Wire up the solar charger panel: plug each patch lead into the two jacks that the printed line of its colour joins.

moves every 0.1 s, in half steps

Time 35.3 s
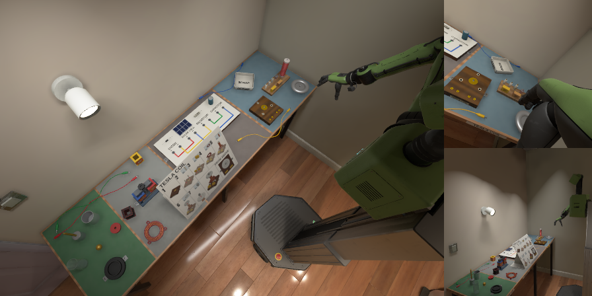C564 R644737453500600500437500578096t515488623i521606624m504606625r487607622e695630410

hold
Rm500498500
Ri498500500m500481499r500489501
Ri496500500m500456485r500458494
Ri495500500m502446462r502437467
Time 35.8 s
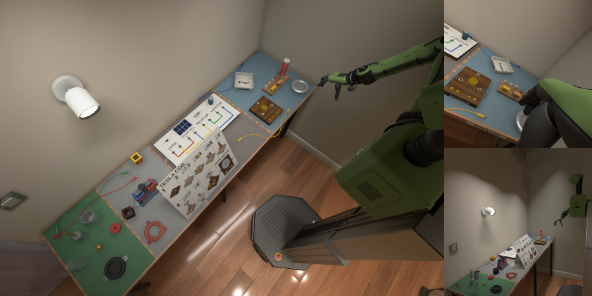C564 R644737453500600500437500578091t515488623i519605624m504582622r487588622e695630410

Rm502461457r503451448
Ri498500500m502484471r502480459
Rr501497481
Rm500499494r500499493
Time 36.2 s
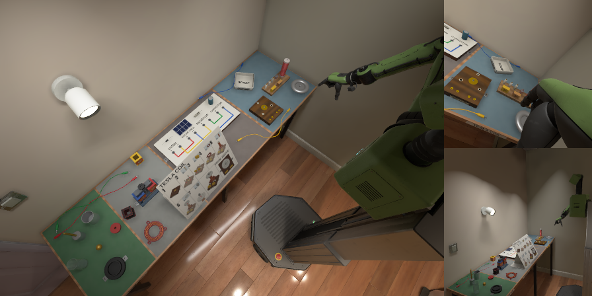C564 R644737453500600500437500578071t515488623i515605624m506544579r490540571e695630410

Rt500501500i500499500m500500495r500501495
R504498502503502499500t500509501i500491501
R510498507507508499500t500514501i500488501
R516496513514514499500t500514499i500485495
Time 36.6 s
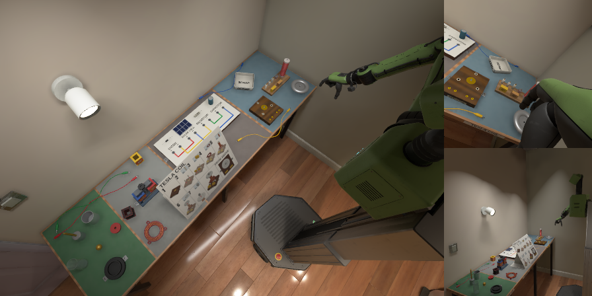C564 R645736454500600502439499579058t515497624i515596625m506544574r490540566e696630410

R523494517520518497500t500512493i500486489
R529492518521520495500t500513485i500487484
R536488517522524496500t501510485i501490488
R539486516523528494500t501511489i501490494
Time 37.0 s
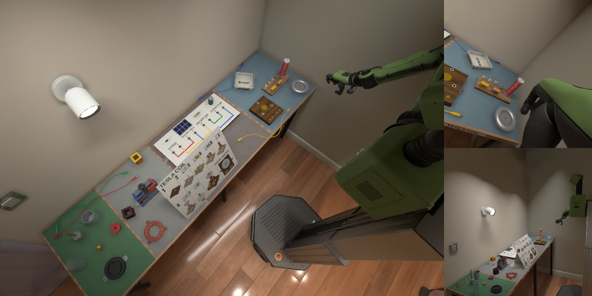C564 R651735459504599516451488586031t516514611i516577609m506544574r490541566e703635405

R543484514523530492500t501511496i501490499
R543484512521530491500t501508499i501495500
R543482509518530492500t500502500i500496500
R545480506519530490500i500498500
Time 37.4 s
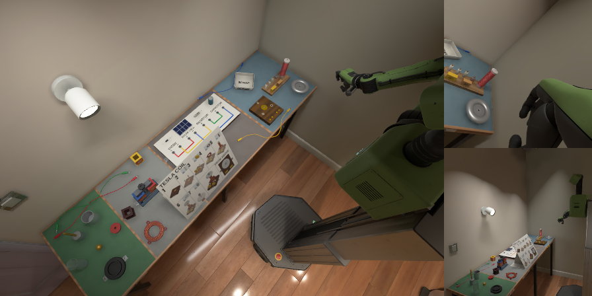C564 R660732462515595529469476592017t517524607i517569608m506543574r490541566e709641400

R545478501517530489500t500499500
R547480498515532490500t500503500
R548478496515532490500t500502499i500497499r500500499e517532477
R546478495513532489500t500505498i501495498m500500498r500500497e522550468
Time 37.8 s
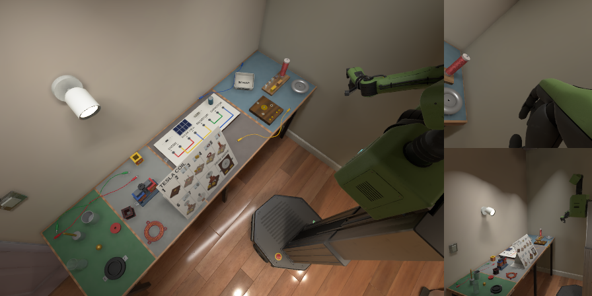C564 R670727462529589535488467594015t517525607i517567608m506543574r490541566e713648395

R546478491511534488500t500501499i500499499m501500500r500499500
R546478486508534489500t501501501i500502501m500500501r500500501
R544478483508534489500t500500501
R539480482506530489500
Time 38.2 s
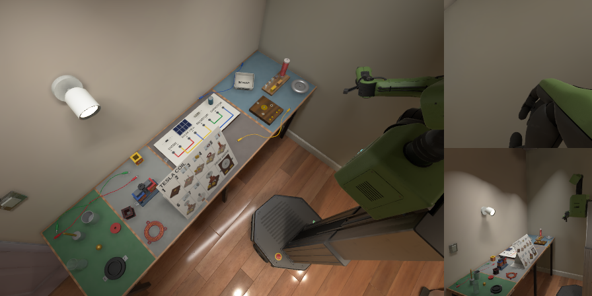C564 R680723459543584532508461592013t517527607i518566608m506543574r490540566e716658390

R533482481503526490500
R523488487502518492500
R511494492
hold
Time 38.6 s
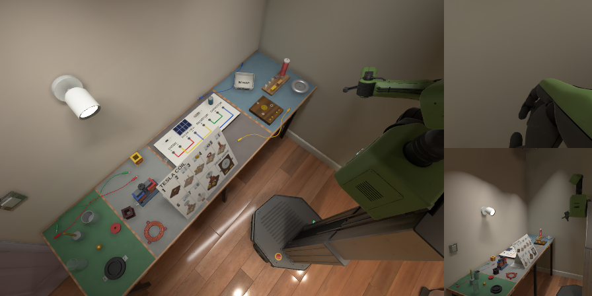C564 R685720456552581527518459589013t517527606i518567608m506543574r490541566e716661388

hold
hold
B500500502
B500500508
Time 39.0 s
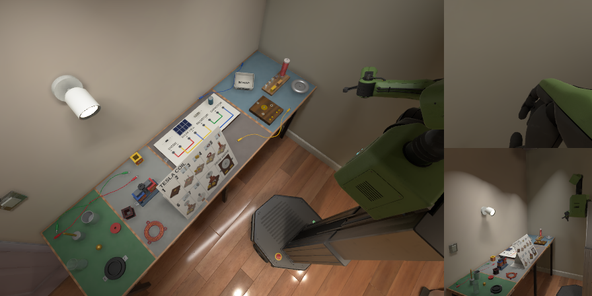C564 R685720456552581527518459589013t517527606i518567608m506543574r490541566e716661388

B500500516
B500500525
R497498501 B500500533
B500500540
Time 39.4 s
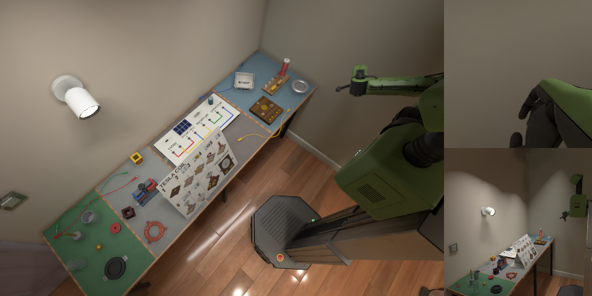C564 R672720461549581531511459590013t517527606i518567608m506543574r490541566e710661394

B500500547
B500500554
R497500500 B500500560
B500500566
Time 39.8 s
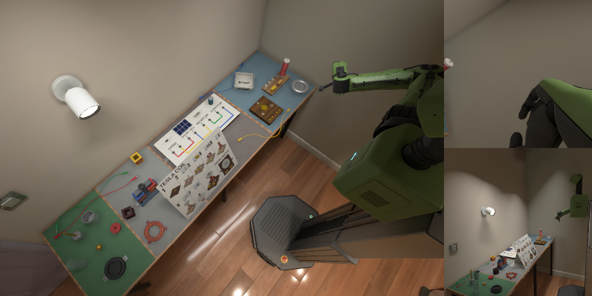C564 R646720466544581538496459591013t517527606i518567608m506543574r490541566e695661405

B500500571
R499500499500500500500 B500500576
B500500580
R499498498 B500500583
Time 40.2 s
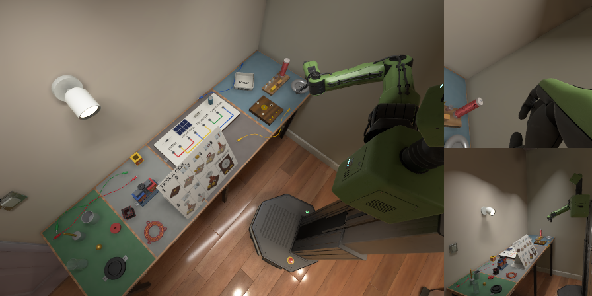C564 R609720466534581547476459588013t517527606i518567608m506543574r490541566e671662417

B500500585
B500500586
B500500588
B500500588
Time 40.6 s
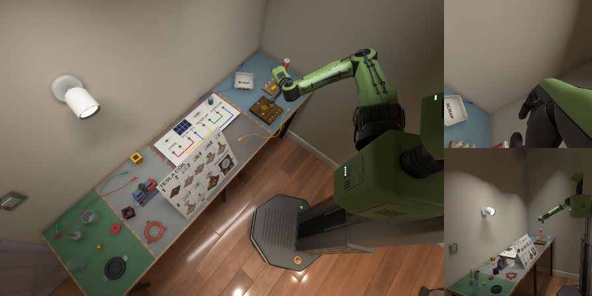C564 R568720456521581554455459579013t517527606i518567608m506543574r490541566e640662424

B500500587
B500500585
B500500584
B500500580
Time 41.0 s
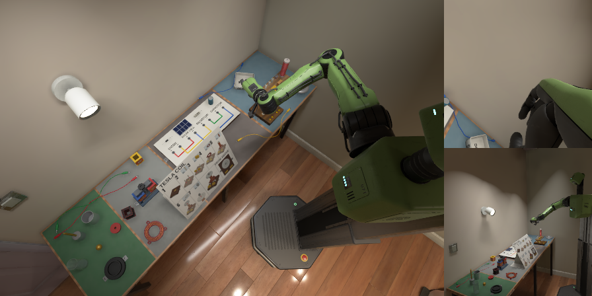C564 R531720437508581558437459566013t517527606i518567608m506543574r490541566e609662423

B500500576
B500500572
B500500567
B500500561
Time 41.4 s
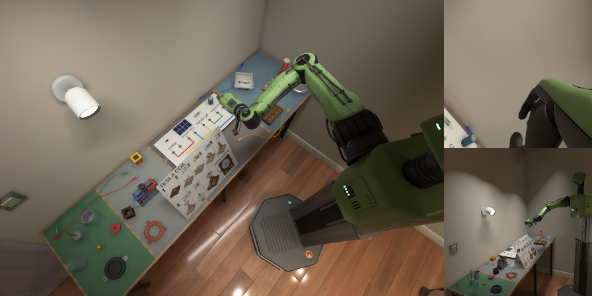C564 R506720414496581558425459552013t517527606i518567608m506543574r490541566e584662417

R502500500 B500500554
B500500547
B500500541
B500500533
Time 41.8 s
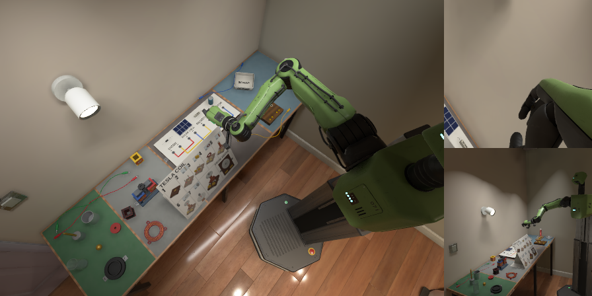C564 R492720397488581557419459542013t517527606i518567608m506543574r490541566e567661409

B500500525
B500500517
R501500502 B500500509
B502500502
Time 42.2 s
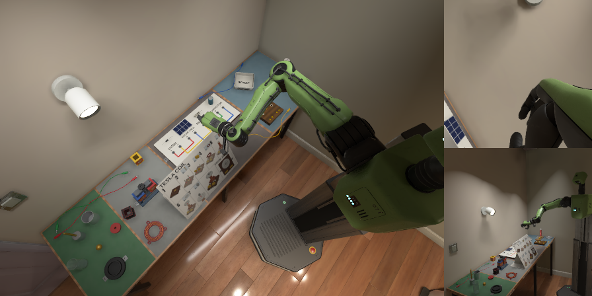C564 R487720391486581557417459538013t517527606i518567608m506543574r490541566e561661406

B507500499
R500500500 B514500499
B521500500
B528500500
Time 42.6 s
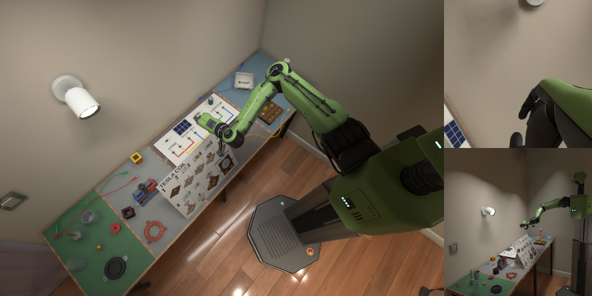C564 R482720389485581556417459538013t517527606i518567608m506543574r490541566e557661404

B535500500
R498500499500502500500 B542500500
B547500500
B553500500
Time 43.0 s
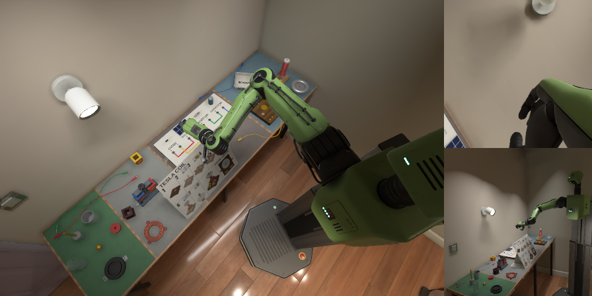C564 R466720382486581556418459539013t517527606i518567608m506543574r490541566e542661397

B558500500
B562500500
B566500500
B570500500
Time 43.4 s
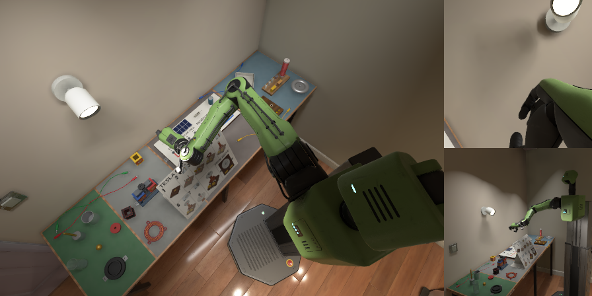C564 R442720370486581556418459539013t517527606i518567608m506543574r490541566e519661386

B573500500
B574500500
R499500498 B575500500
B576500500
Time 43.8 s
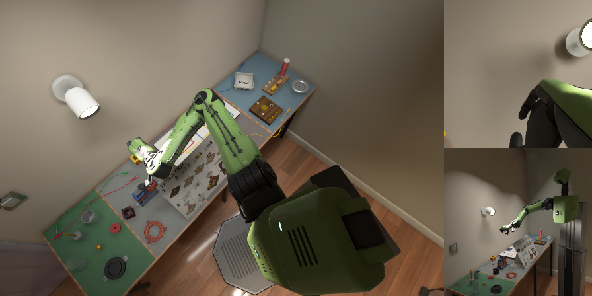C564 R414720357486581557418459539013t517527606i518567608m506543574r490541566e491661372

B577500500
B576500500
B575500500
B572500500
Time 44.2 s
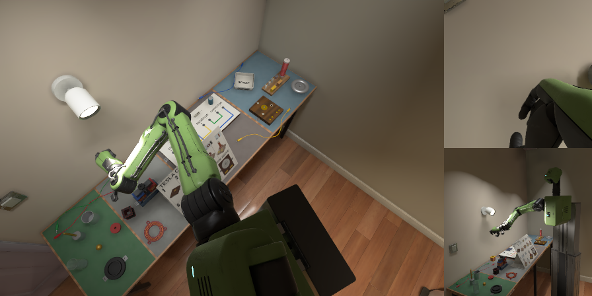C564 R386720343486581557418459539013t517527606i518567608m506543574r490541566e463661359

B569500500
B565500500
B562500500
B557500500
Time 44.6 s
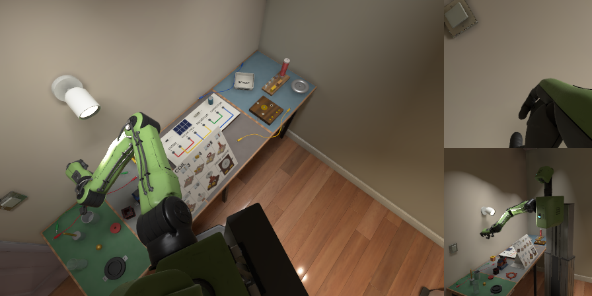C564 R361720331486581557418459539013t517527606i518567608m506543574r490541566e438662347

B552500500
B547500500
B541500500
B534500500
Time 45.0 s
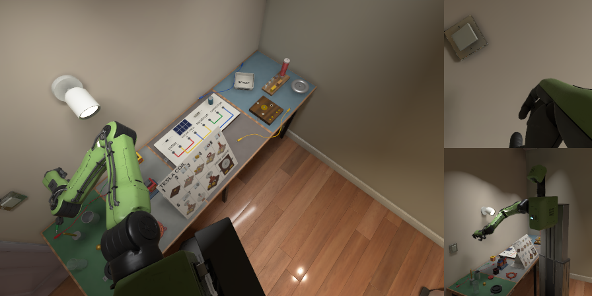C564 R344720323486581557418459539013t517527606i518567608m506543574r490541566e420662338

B527500500
B521500500
B514500500
hold
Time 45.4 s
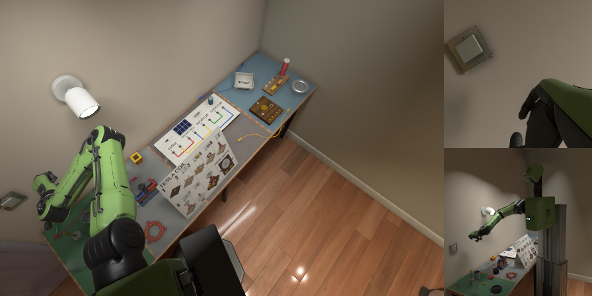C564 R337720320486581557418459539013t517527606i518567608m506543574r490541566e412662334

hold
hold
hold
hold
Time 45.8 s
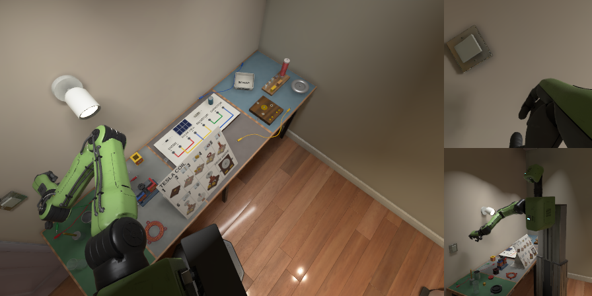C564 R338720320486581556418459539013t517527606i518567608m506543574r490541566e411662334

hold
E496500
E479498
E450495
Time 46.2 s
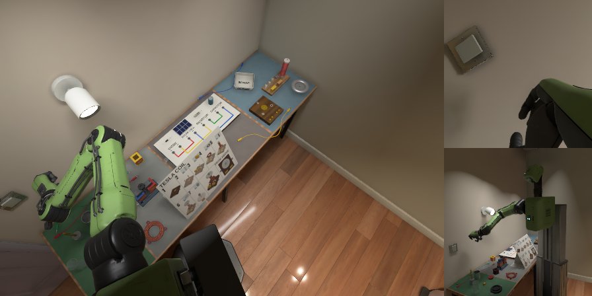C564 R338720320486581557418459539013t517527606i518567608m506543574r490541566e411661334

E417491
E386488
E362486
E347484
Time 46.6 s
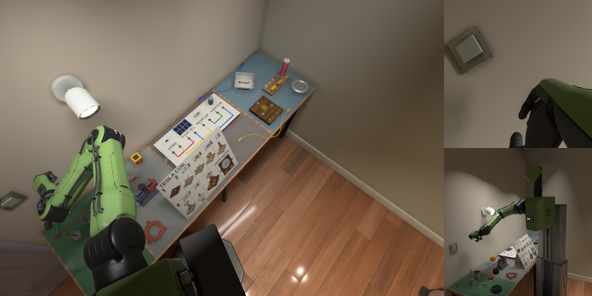C564 R338720320486581557418459539013t517527606i518567608m506543574r490541566e411661334

E343484
E350485
E369487
E397489
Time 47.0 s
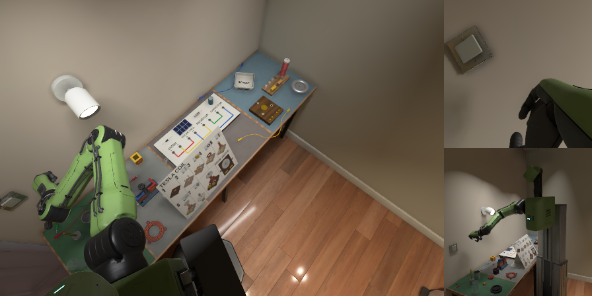C564 R338720320486581556418459539013t517527606i518567608m506543574r490541566e411661334

E432493
hold
hold
hold
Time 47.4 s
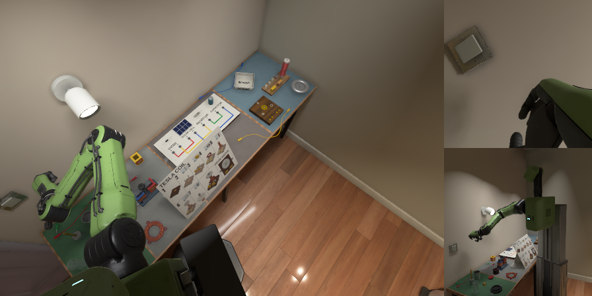C564 R338720320486581556418459539013t517527606i518567608m506543574r490541566e411661334

hold
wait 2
R502504501
R508526510494506499500
R514552520488512497500
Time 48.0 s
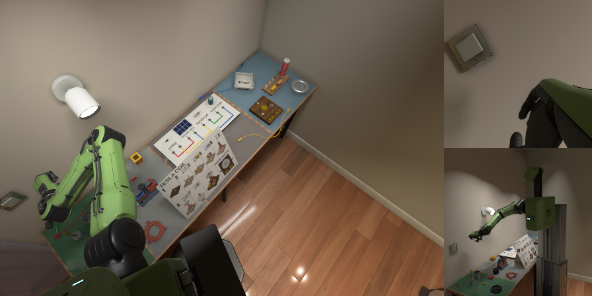C564 R338722321487582556418460541013t517527606i518567608m506543574r490541566e412663334

R523576528483516497500
R528586531481518496500
R534594532481520496500
R536594530480520498500
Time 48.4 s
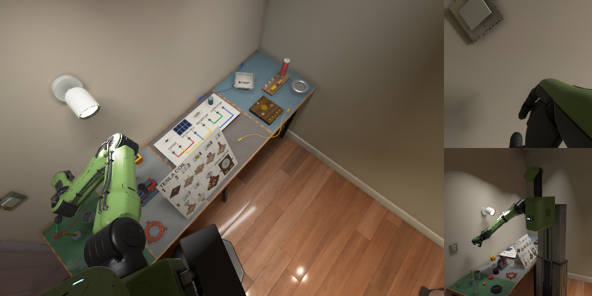C564 R344740327496589546423468556013t517527606i518567608m506543574r490541566e420674333

R537594531480520498500
R537594531483522497500
R539592532485522498500
R542590532485522498500
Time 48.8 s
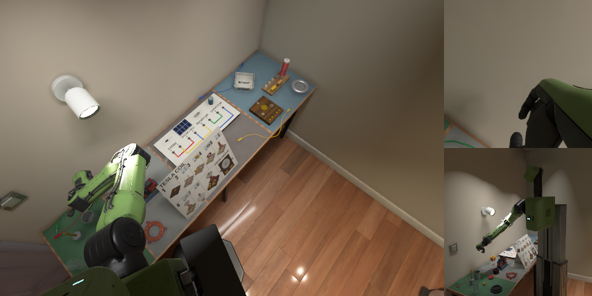C564 R352759333504594534432478570013t517527606i518567608m506543574r490541566e427685329

R546590532487522499500
R547590530487522499500
R551588528488522497500
R556586524488522497500
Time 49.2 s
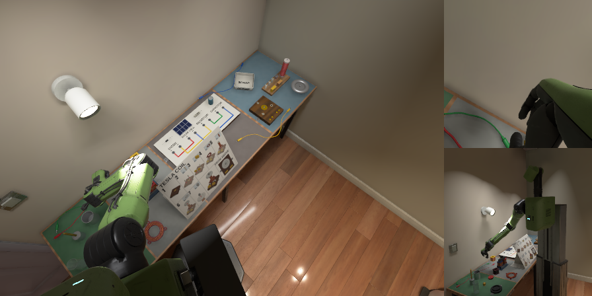C564 R362778339510597523444486582013t517527606i518567608m506543574r490541566e432694323

R556580519489520498500
R552572514489518498500
R546558509492514498500
R537544504495510497500
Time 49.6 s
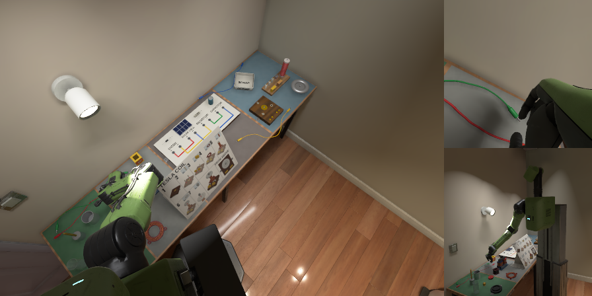C564 R373794342514598515455493589013t517527606i518567608m506543574r490541566e436701317

R521524503497506498500
hold
hold
R500498500500500500500
R500500500
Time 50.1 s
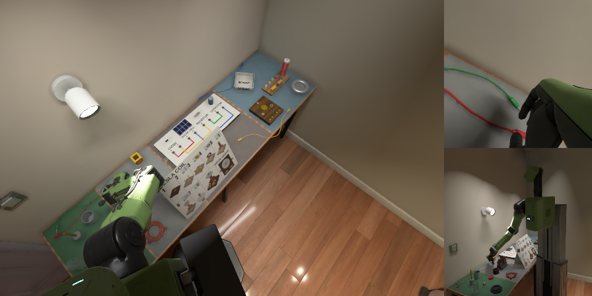C564 R376797342515598513458495590013t517527606i518567608m506543574r490541566e436702316

R497506501500502500500
R495514501498502499500
R490520501498502499500
R490522501497502498500
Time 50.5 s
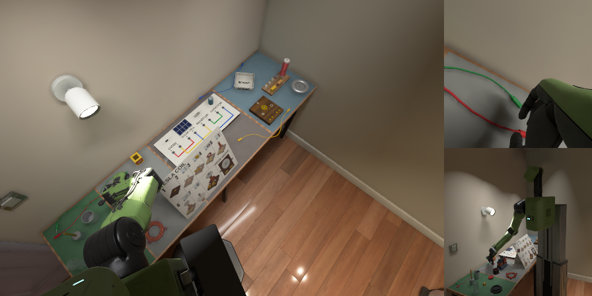C564 R375800343516598512459496591013t517527606i518567608m506543574r490541566e434704314

R491522499497504498500
R494522499
R494520499497502498500
R497518498
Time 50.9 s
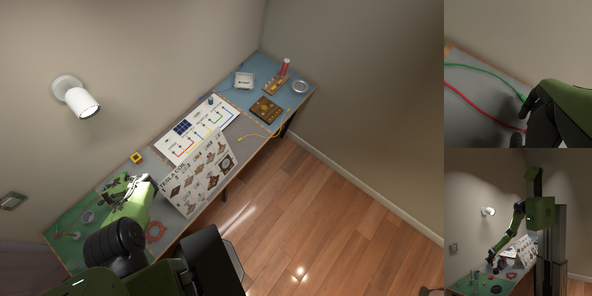C564 R374804342517598509461498592013t517527606i518567608m506543574r490541566e430707309

R497514498
R498510499497500501500
R498508499
R500506500
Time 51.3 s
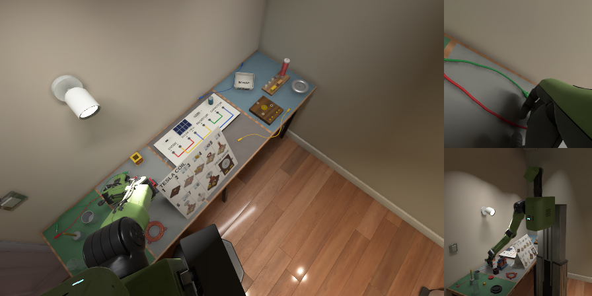C564 R373807342517598507461500592013t517527606i518567608m506543574r490541566e428708307

hold
hold
hold
R500502500
R500504500
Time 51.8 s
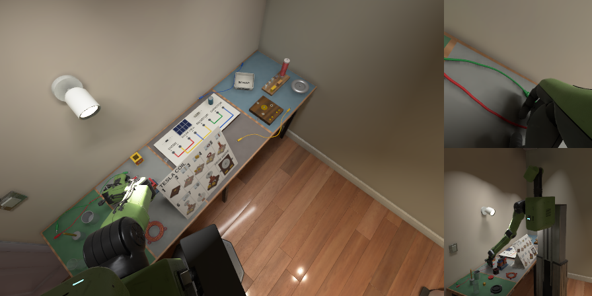C564 R373808342517598507461500592013t517527606i518567608m506543574r490541566e428709307

R500504500500500500500
hold
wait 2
R501502498
R501504498500500500500
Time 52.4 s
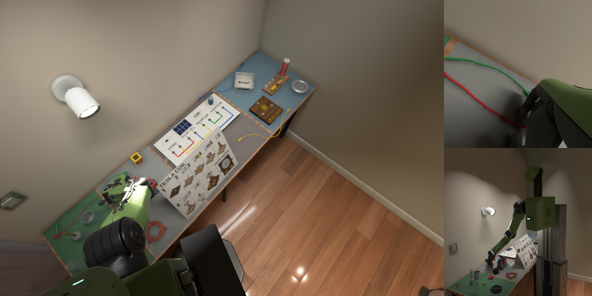C564 R373808342517598507461501592013t517527606i518567608m506543574r490541566e428709306

hold
hold
R500502500
R500504500500500500500
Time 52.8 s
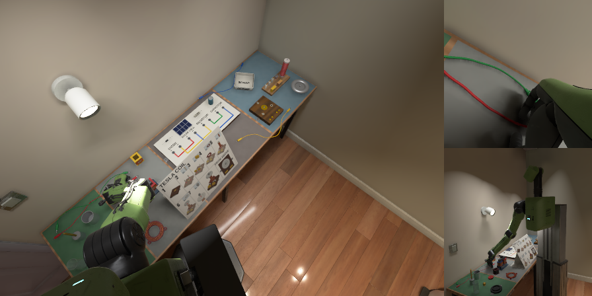C564 R373809342517598506461501592012t517527606i518566608m506543574r490541566e427709306

Ri499501500
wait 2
R500504500
R500506500498500499500
hold
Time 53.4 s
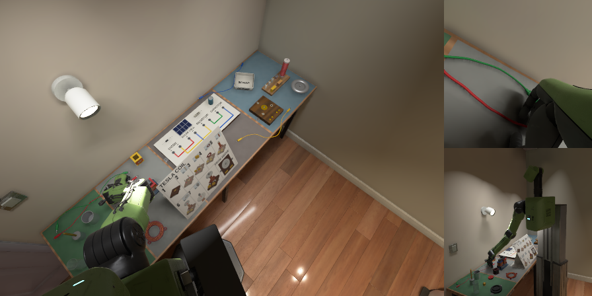C564 R373809342517598506461501592012t517527606i517566606m506543574r490541566e427709305

Ri499502502
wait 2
Rt501505500i500497502
hold
Ri500496501
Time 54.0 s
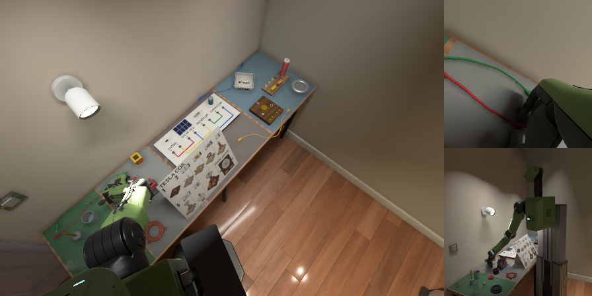C564 R373809342517598506461501592008t518531606i518565607m506543574r490541566e427709305

Rt500502500i501496501
Ri501496501
Rt500501500i501496501
Rt500502500i500496501
Rt500503500i500496501
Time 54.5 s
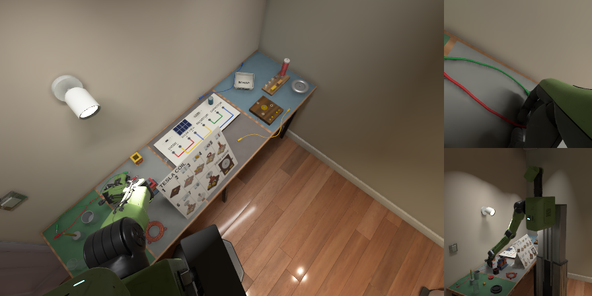C564 R373809342517598506461501592003t518534606i518561607m506543574r490541566e426709305

Rt500503500i500496501
Ri501496501
Rt500502500i501496501
Rt500502500i500495501
Rt500502500
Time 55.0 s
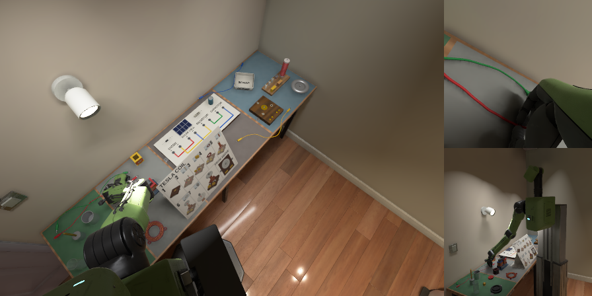C564 R373809342517598506461501592000t518537607i519557608m506543574r490541566e426709305

Rt500502500i500495500
Rt500503500i501495500
Rt500504500
Rt500504500i501496500
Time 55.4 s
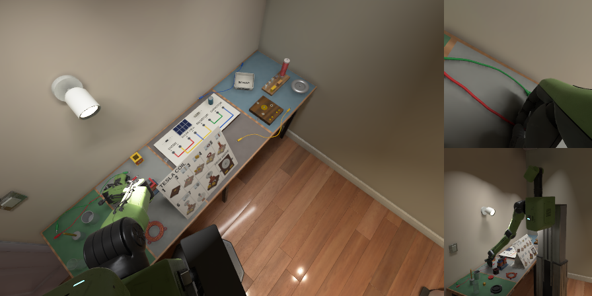C564 R373809342517598506461501592000t518540607i519553608m506543574r490541566e426709305

Rt499504500
Rt500501499i500499500
Rt501508494i501492495m500500498r500500499
R504508498499500497500t502516489i503485490m500500497r500500497
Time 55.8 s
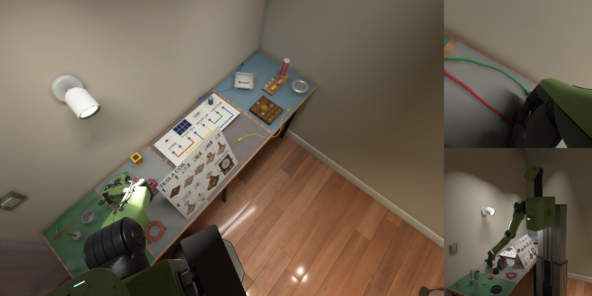C564 R373809342517598506461501592000t518540607i519553607m506543574r490541566e426709305

R504508498t503521485i504481487m500500497
Rt503520486m500500497r500500497
Ri504482488m500500497r500500497
Rm500500497
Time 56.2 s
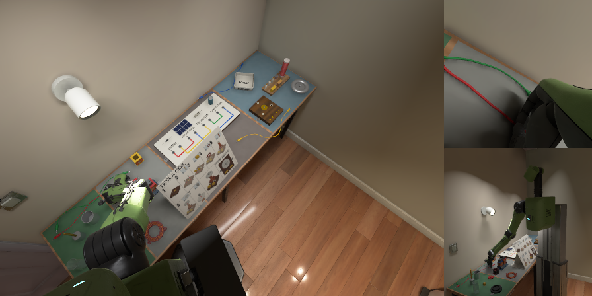C564 R373809342518598506461501592000t518541606i519553607m506544570r490541562e426709305

R504504498m500500497r500500497
R503498499500500500500m500500497
R502488501502500501500m500500497r500501497
R501476503503498502500i504482487m500500497
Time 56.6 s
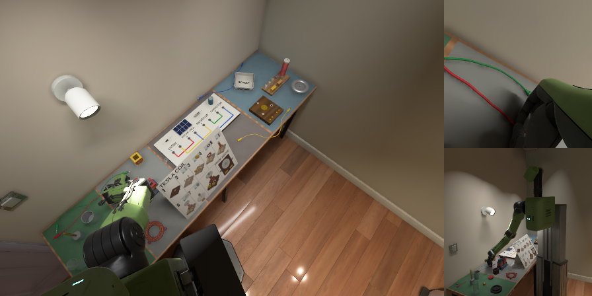C564 R373808342517598507461500592000t518541607i519552607m506544566r490541558e428709306

R492470505502490504500t503519486i504483488r500501498
R485468510500478507500t502515490i503487492m500501498r500501498
R478472510497468510500t501511494i502491495m500501498
R478480513496464511500t501510494r500501499
